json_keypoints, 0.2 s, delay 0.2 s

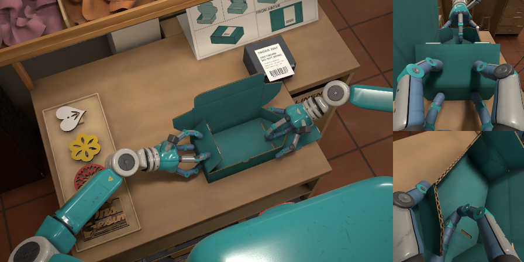R 412 -121 28, -3 85 -53, 100 3 -1, 126, tips 0 -61 122, 6 0 122, 0 85 117, -3 0 122. L 413 85 77, 3 -91 -41, -70 -31 64, 68, tips 0 38 123, 40 0 123, 0 -43 124, -39 0 123. Base. Camera -56 225 1168, 43 -13 -89, -33 -94 -2
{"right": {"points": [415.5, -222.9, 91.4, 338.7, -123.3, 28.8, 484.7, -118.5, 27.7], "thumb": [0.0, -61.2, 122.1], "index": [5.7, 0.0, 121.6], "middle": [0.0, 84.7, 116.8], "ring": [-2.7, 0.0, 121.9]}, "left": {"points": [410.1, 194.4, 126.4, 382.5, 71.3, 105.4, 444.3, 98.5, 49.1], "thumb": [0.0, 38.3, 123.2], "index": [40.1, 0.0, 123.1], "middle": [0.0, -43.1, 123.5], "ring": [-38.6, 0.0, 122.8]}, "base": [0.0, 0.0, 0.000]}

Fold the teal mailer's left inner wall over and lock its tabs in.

{"right": {"points": [416.1, -220.3, 90.3, 343.2, -120.9, 27.8, 480.2, -115.6, 26.8], "thumb": [0.0, -44.0, 123.8], "index": [-6.3, 0.0, 113.9], "middle": [0.0, 60.6, 127.2], "ring": [11.4, 0.0, 112.8]}, "left": {"points": [412.9, 163.4, 152.7, 386.1, 53.8, 93.8, 445.0, 96.0, 49.6], "thumb": [0.0, 38.5, 123.2], "index": [36.1, 0.0, 123.1], "middle": [0.0, -40.0, 123.5], "ring": [-39.1, 0.0, 123.2]}}
